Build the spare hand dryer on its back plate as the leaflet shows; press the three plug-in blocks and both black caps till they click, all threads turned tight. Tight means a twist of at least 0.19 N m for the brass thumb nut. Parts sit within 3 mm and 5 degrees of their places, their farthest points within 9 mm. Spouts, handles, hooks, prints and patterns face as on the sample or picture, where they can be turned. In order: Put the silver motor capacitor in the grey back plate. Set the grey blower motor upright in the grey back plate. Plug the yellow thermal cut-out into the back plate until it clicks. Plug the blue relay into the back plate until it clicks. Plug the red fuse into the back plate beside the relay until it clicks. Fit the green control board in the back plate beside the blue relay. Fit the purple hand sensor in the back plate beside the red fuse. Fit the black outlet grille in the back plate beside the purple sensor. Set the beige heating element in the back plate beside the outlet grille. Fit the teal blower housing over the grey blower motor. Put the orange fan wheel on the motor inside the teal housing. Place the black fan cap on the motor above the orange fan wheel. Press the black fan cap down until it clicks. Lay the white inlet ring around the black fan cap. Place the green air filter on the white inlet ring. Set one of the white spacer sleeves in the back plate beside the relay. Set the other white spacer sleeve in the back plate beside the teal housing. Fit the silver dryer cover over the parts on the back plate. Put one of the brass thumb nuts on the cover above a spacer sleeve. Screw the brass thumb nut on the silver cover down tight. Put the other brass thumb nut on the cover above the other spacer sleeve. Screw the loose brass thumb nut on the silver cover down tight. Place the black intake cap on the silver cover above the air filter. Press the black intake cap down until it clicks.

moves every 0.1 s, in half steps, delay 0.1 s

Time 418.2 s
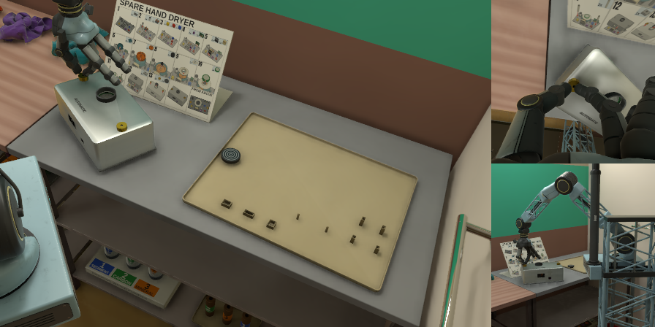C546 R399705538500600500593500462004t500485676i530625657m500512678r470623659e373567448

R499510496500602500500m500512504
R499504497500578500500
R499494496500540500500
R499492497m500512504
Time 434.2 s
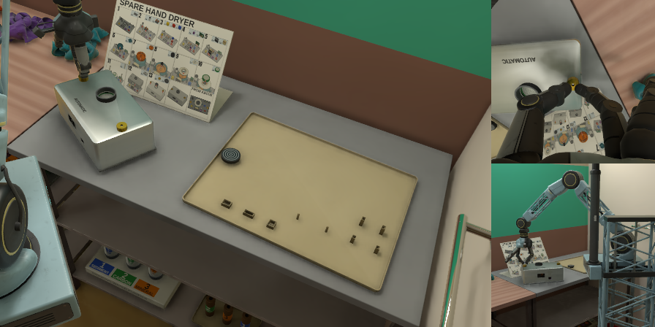C546 R399704538500600500445500583005t500485676i530624657m500513678r470625657e401562448

R501500498500398500500e540504502
R500500500500398500500
R500500500500398500500
R502500501500398500500
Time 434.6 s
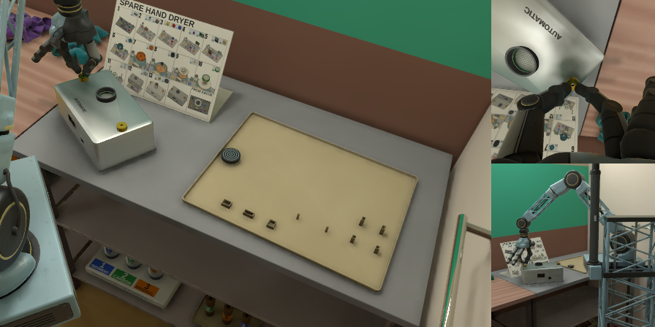C546 R398704538500600500403500525005t500485676i530624657m500513678r470625657e410562448

R503500499500398500500
R501498498500398500500
R501500498500398500500e540510502
R500500500500400500500
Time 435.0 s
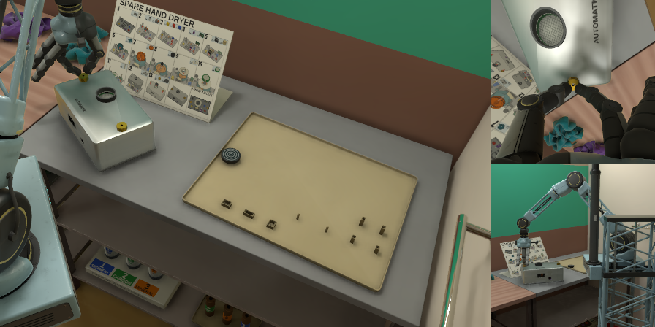C546 R399704538500600500411500454005t500485676i530624657m500513678r470625657e420564448

R500502500500402500500
R502508501500438500500
R502516501500486500500
R497516501500538500500
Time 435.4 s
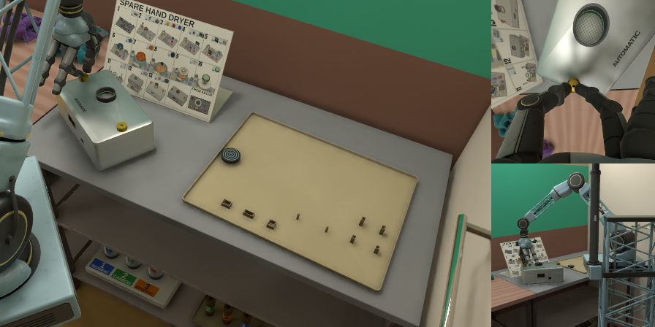C546 R399705538500600500449500414005t500485676i530624657m500513678r470625657e428566449

R497510501500576500500
R499510502500598500500
R499508502500604500500
R501508503500606500500m500502502e446492502
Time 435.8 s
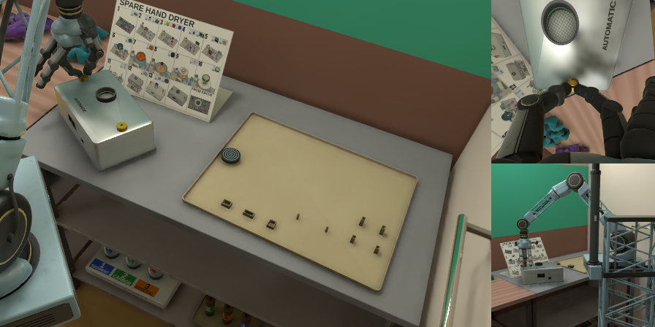C546 R399705537500600499413500451003t500485676i530624657m500511676r470625657e422565449

R501508503500604500500
R501508503501604498500m500503503
R502508501501604498500
R502508501501604498500
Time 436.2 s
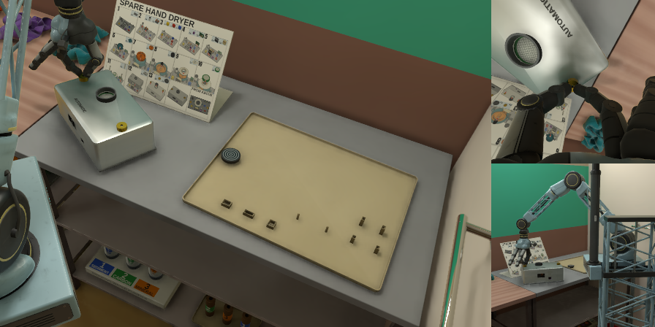C546 R398705538500600499402500521002t500485676i530624657m500510677r470625657e413564449

R504508501500606500500m500505504
R504508501500608500500
R503508499500608500500m500506504e445502503
R503510499499608497500m500507504
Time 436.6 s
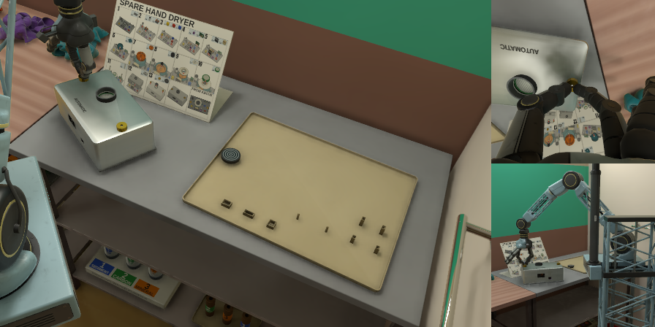C546 R398705538499600500442500582002t500485676i530624657m500510677r470625657e404563449

R503510499498608499500
R503510499498608499500m500508503
R501510498500608500500
R501510498499606497500m500509504
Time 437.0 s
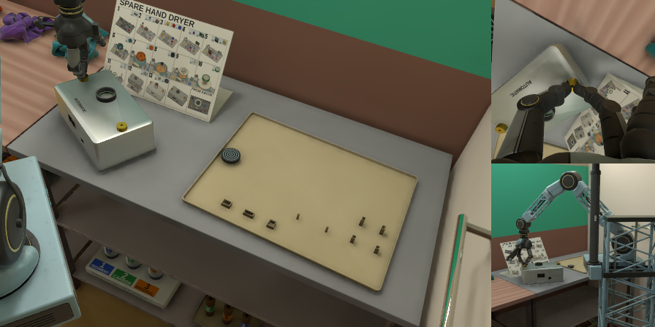C546 R399705538499600500513500599002t500485676i530624657m500510677r470625657e394563448

R501510498498604499500m500509504
R501510498500604500500m500509504e447512504
R501510498500604500500e447514504
R501510498498604499500m500510504e449516505
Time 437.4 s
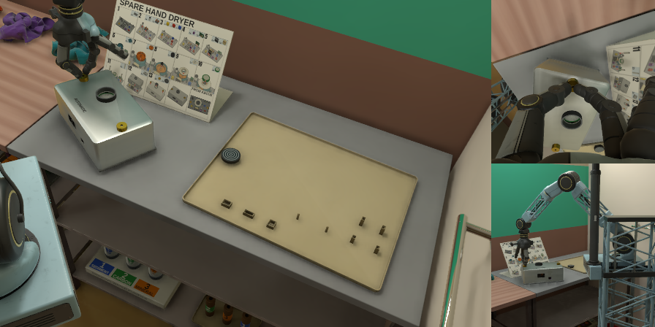C546 R399705538500600500576500565003t500485676i530624657m500511677r470625657e385564448

R500510500498604499500e451518506
R500510500500604500500m500510504e451518506
R499510497500602500500e451520506
R501510498499602502500e451522506
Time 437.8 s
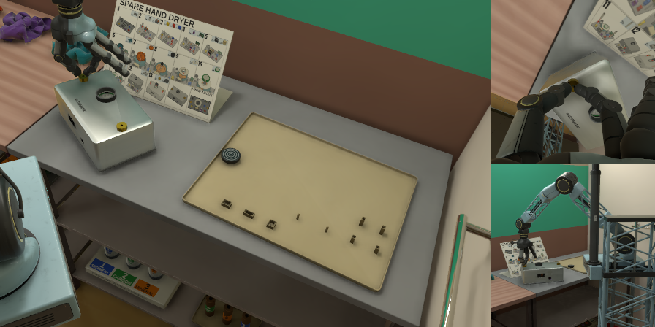C546 R399705538500600500600500499004t500485676i530624657m500512678r470625657e375566448

R501510498499604502500m500510504
R499510497500604500500
R499510497500604500500
R498504499500582500500
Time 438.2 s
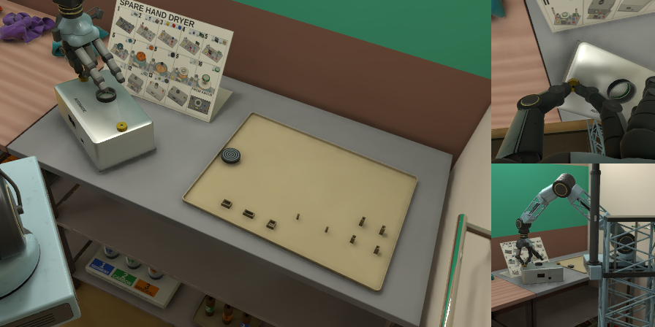C546 R399705538500600500574500433004t500485676i530624657m500512678r470625657e366570449

R499496497499544502500
R499492497m500510504
R501494498500502500500
Rm500498499
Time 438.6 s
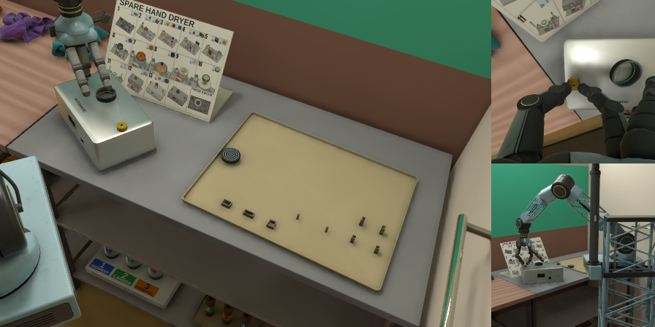C546 R399704538500600500553500415012t500485676i530624657m500520681r470625657e361572448

Rm500492497
R500498500
R500498500500480500500m500495498
R500498500500442500500m500497499
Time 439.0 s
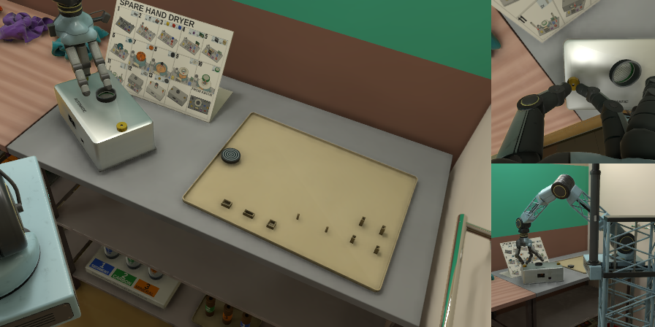C546 R399704538500600500554500416006t500485676i530624657m500515679r470625657e361572448

R502500501500412500500e537482499
R503498499500400500500
R501498498500400500500
R500498500500400500500
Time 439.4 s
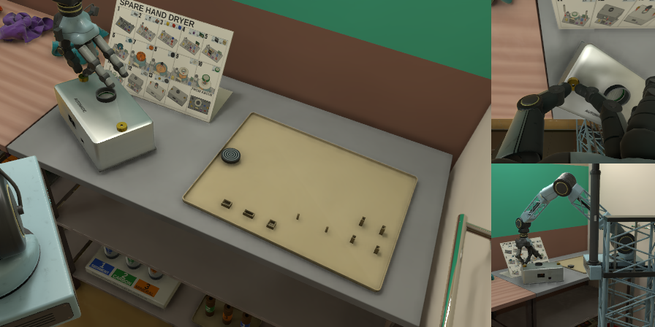C546 R399704538500600500592499462005t500485676i530624657m500513678r470625657e368569448

R501500498499400502500
R500500500499400502500e543486499
R501500498500400500500
R498498499500400500500
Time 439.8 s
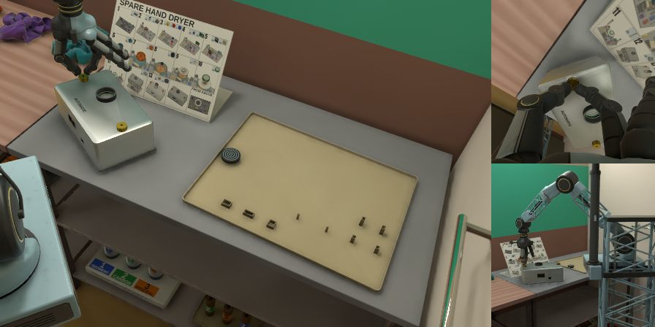C546 R399704538500600499595500532004t500485676i530624657m500513678r470625657e377565448

R501498498500398500500
R503500499499396502500
R502500501499396502500
R500500500500396500500e542494501
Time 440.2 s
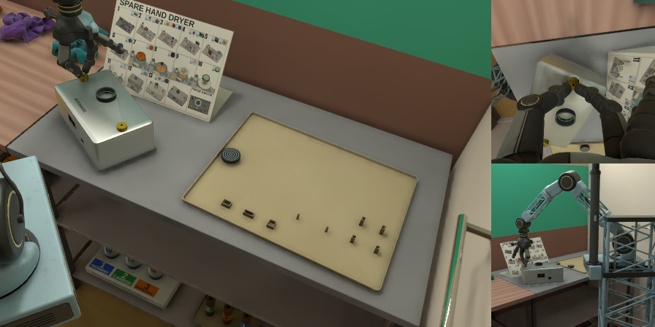C546 R399704538500600499549501587004t500485676i530624657m500513678r470625657e387563448

R500500500502396501500
R499500497500396500500
R503498499500396500500
R500500500500396500500e540500500
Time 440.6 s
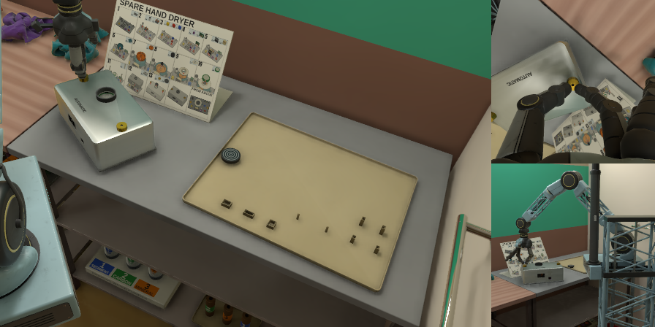C546 R399704538501600500477500597004t500485676i530624657m500513678r470625657e396562448

R500500500499396502500
R501500498499396502500
R503500499500396500500
R501500498500396500500
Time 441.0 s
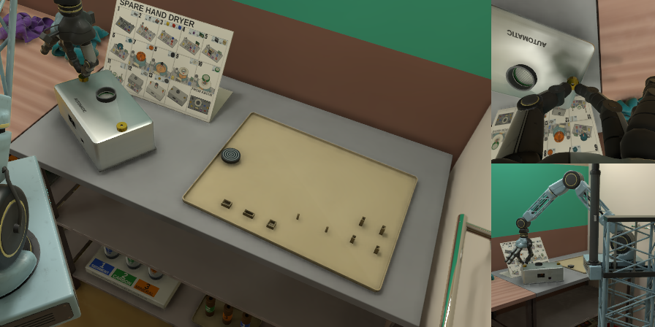C546 R399704538500600500417500555004t500485676i530624657m500513678r470625657e405562448

R500500500500396500500e540506502
R502500501500396500500
R500500500500396500500
R500500500500398500500
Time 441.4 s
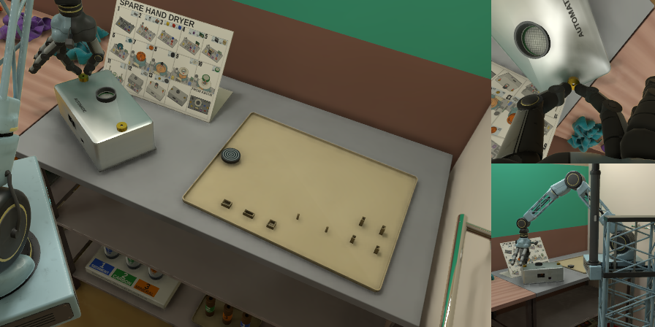C546 R399704538500600500401500484004t500485676i530624657m500512678r470625657e414563448

R500500500500400500500
R501500498500400500500
R501500498500400500500
R503500499500402500500e542512502
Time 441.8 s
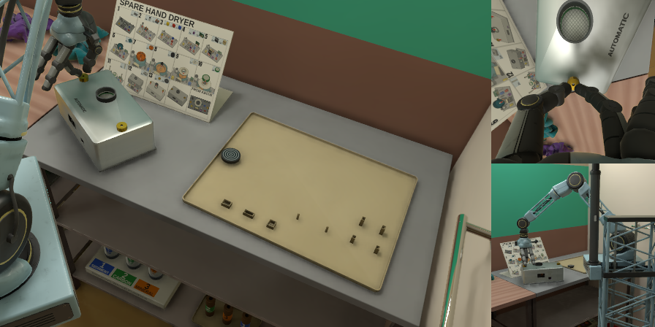C546 R399704538500600500437500423004t500485676i530624657m500512678r470625657e424565449

R500500500500402500500
R498502499500408500500
R500510500
R500516500500496500500
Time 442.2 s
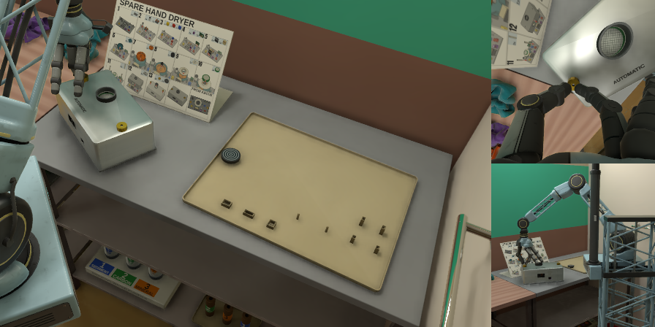C546 R399704538500600500498500400004t500485676i530624657m500512678r470625657e432568449

R498514499500548500500
R498510499500582500500
R497510501499600502500m500501501e451486501
R499508502500604500500
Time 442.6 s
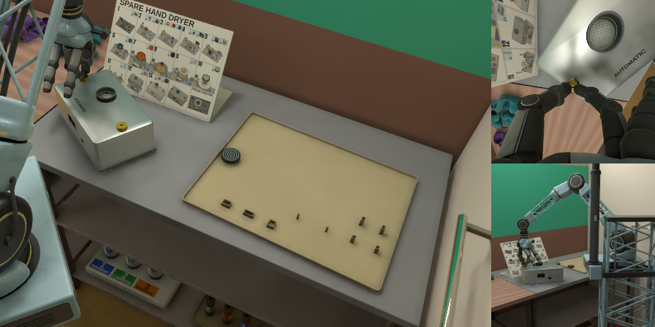C546 R399705537500600499462500407003t500485676i530624657m500511677r470625657e430568450

R499508502500604500500m500502502
R499508502500604500500m500502502
R501508503502604501500m500503503
R501508503501604498500
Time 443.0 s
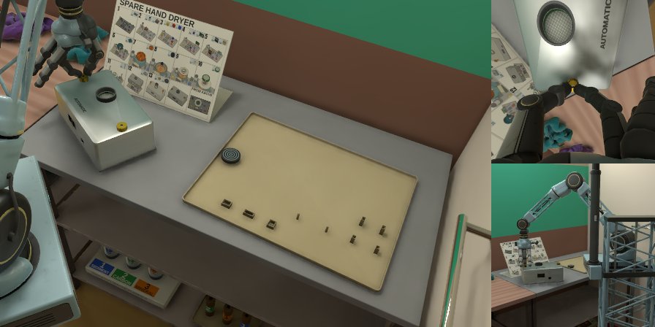C546 R399706537499600499410499455003t500485676i530624657m500511677r470625657e421565449

R501508503501604498500m500504503
R501508503501606498500m500504503
R502508501501608498500m500505503e444496501
R502508501500608500500e444498501
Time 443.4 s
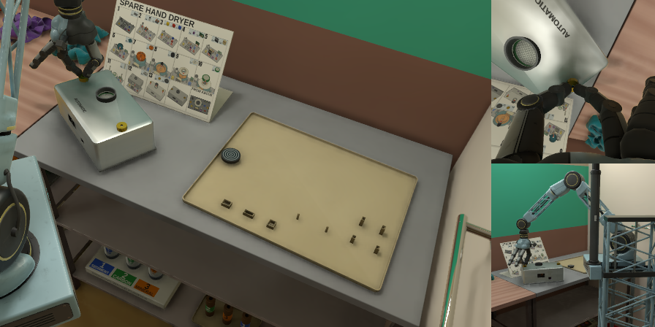C546 R398705537500600500404500527002t500485676i530624657m500511677r470625657e412563449

R502508501500608500500m500506503
R502508501500610500500
R502508501501610498500m500507504
R502508501499608497500m500507504
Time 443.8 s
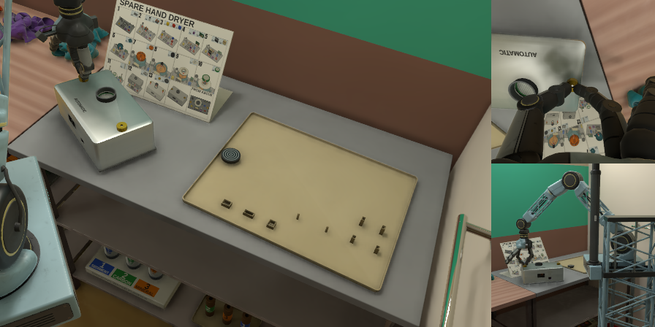C546 R398706538499600500448500586002t500485676i530624657m500511677r470625657e402563449

R501508498498608499500m500508504
R501508498500608500500e447508504
R501508498500606500500m500509504e445508503
R501508498498604499500
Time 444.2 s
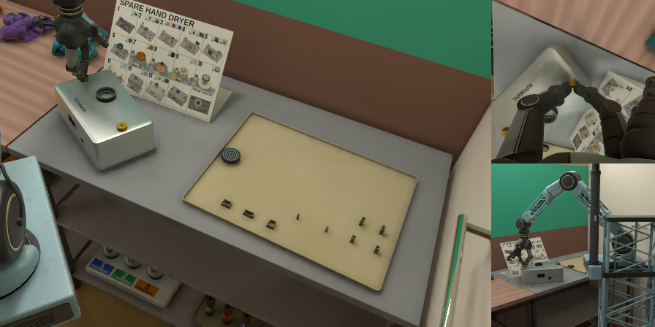C546 R399705538500600500521500598003t500485676i530624657m500511678r470625657e392563448

R500510500498602499500
R500510500500604500500
R501510498500604500500m500509504
R501510498500604500500
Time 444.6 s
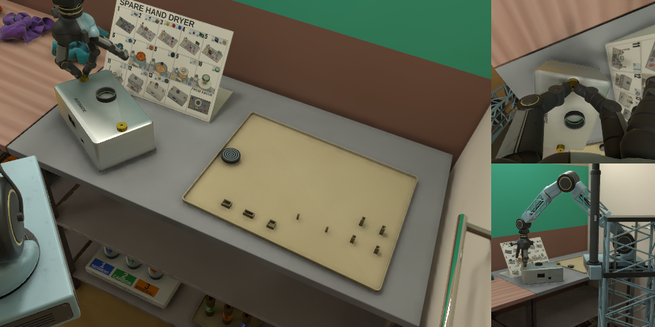C546 R399705538500600500580500560003t500485676i530624657m500512678r470625657e383564448

R500510500498602499500m500509504e447520506
R500510500497604501500m500510504e445522505
R498510499499604502500
R499508497500600500500
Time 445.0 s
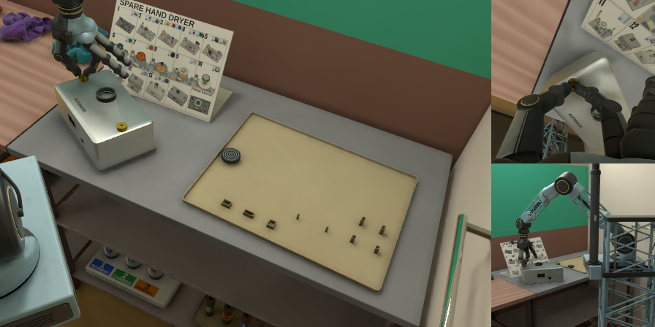C546 R399705538500600500600500492004t500485676i530624657m500512678r470625657e373567449

R499502497500570500500
R501494498498534499500
R503492497
R503494499
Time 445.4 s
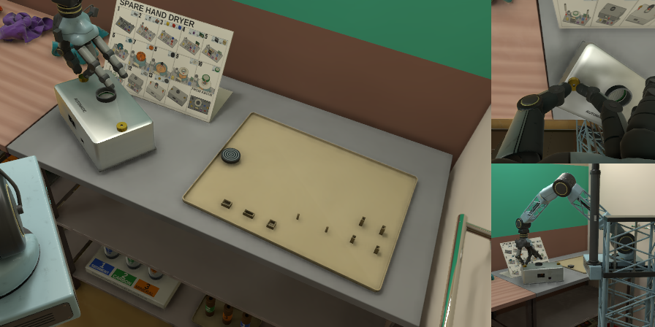C546 R399705538500600499589499454010t500485676i530624657m500518681r470625657e367569448

Rm500495498
Rm500493497
R500500500502498501500
R500500500502468501500t500496500m500500498
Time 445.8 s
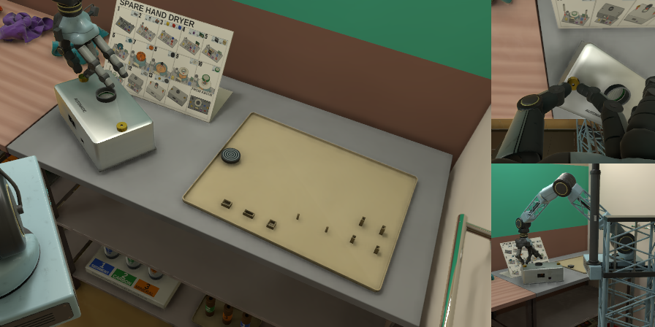C546 R399704538500600499588499453007t500485676i530624657m500515679r470625657e367569448

R500500500500428500500t500493500m500505499
R502498501500404500500t500490500m500509499
R500498500500398500500t500488500m500511500e543486499
R501498498500398500500t500491500
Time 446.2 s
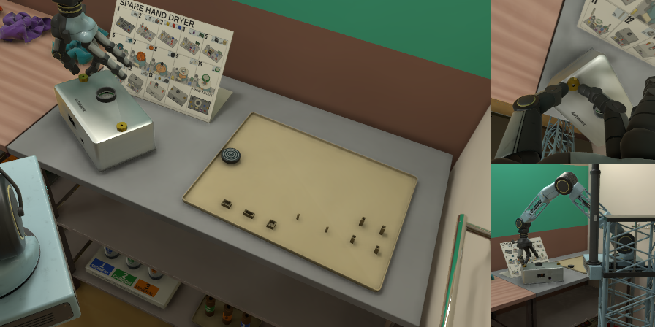C546 R399704538500600500600500502019t500478676i530624657m500520678r470625657e373567448

R499500497500398500500
R502500501500398500500
R501500498500398500500
R500500500500398500500e542492501
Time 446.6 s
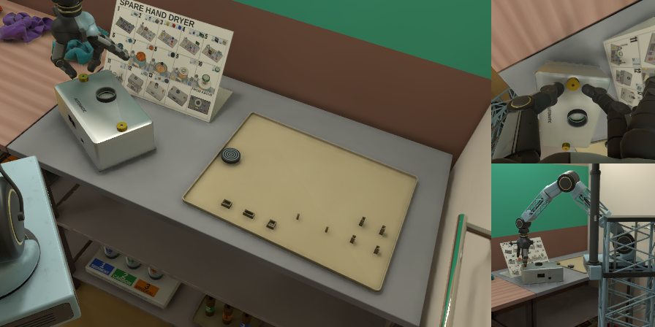C546 R399704538501600500573500569033t500471676i530624657m500527678r470625657e382564448

R501498498499398502500
R503498499499398502500
R503498499500400500500
R500500500500400500500
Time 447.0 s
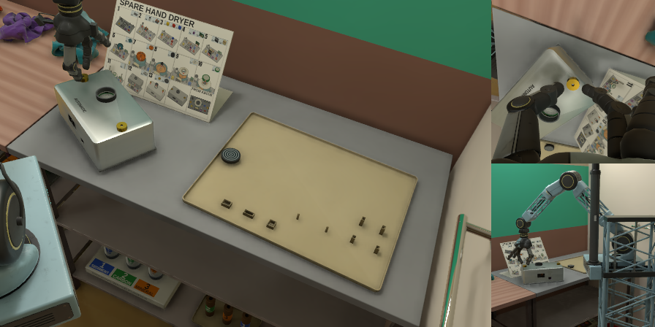C546 R399704538500600500508500600033t500471676i530624657m500527678r470625657e391562448

R498500499500398500500e538498501
R502500501500398500500
R501500498500398500500
R501500498500400500500
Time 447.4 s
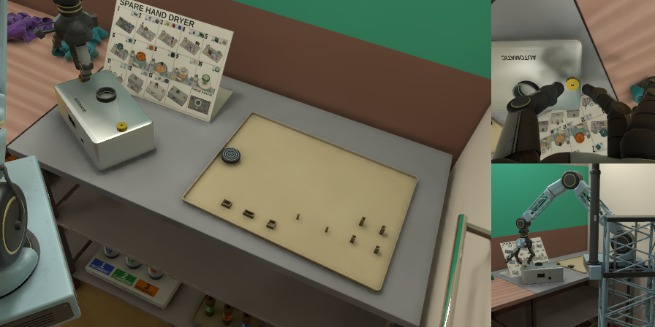C546 R399704538500600500440500580033t500471676i530624657m500527678r470625657e400562448

R501500498500400500500
R500500500500398500500
R500500500500398500500e540506502
R502502501500402500500
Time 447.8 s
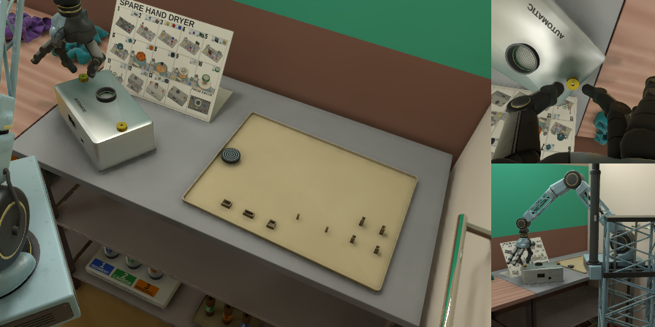C546 R398704538500600500402500520033t500471676i530624657m500527678r470625657e409562448

R500512500500432500500
R501524498500470500500
R500522500
R498510499499500502500
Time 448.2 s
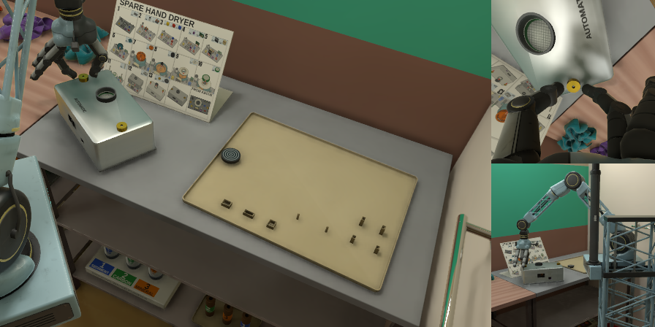C546 R399707538500600500402500480033t500471676i530624657m500527678r470625657e415564449

hold
hold
Rt500501500m500499500
R499500497t500505500m500495500
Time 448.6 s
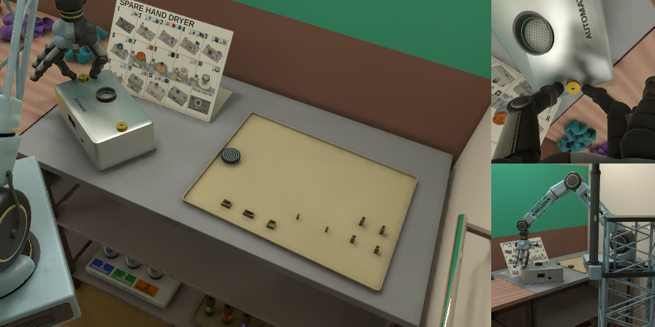C546 R399708538500600500402499480033t500471676i530624657m500527678r470625657e416565450

hold
R501500498500506500500t500505500m500495500
R500500500500530500500t500505500m500495500
R500498500500556500500t500501500m500495500
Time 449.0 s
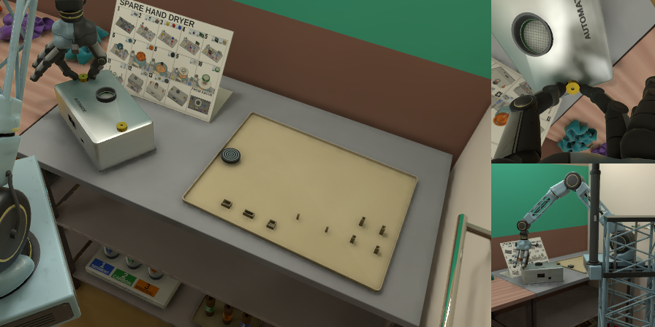C546 R399708537499600500401499483024t500475676i530624657m500522678r470625657e415565450

R500498500500570500500t500505498i500499501m500491497r500499501
R500500500500574500500t500516493i500494505m500476489r500494505
R501500498500574500500t500527488i500493506m500462479r500493506e460496500
R501498498500568500500t500528487i500492506m500459477r500492506
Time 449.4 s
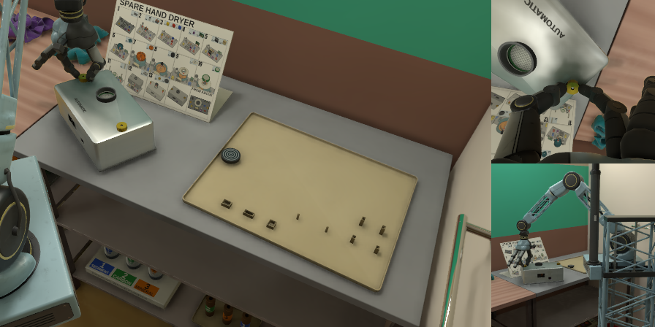C546 R398708537499600500405499532019t500477675i530622660m500519678r470622660e410564450

R501498498500544500500t500528487i500492506r500492506
Ri500492506r500492506
Rt500523490i500492505m500465482r500492505
Rt500519492i500492505m500469485r500492505
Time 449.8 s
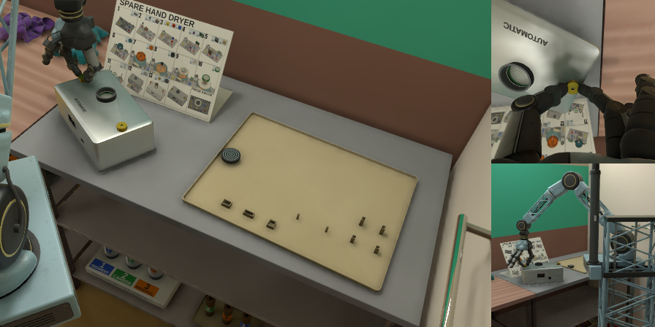C546 R398708537499600500417500556017t500478675i530612667m500519677r470612667e405563449

R501500498500504500500t500516494i500492505m500475489r500492505
R501500498500526500500t500512496i500495503m500480492
R501500498498552499500t500509497i500499500m500484494r500499500
R500500500498566499500i500503498r500503498
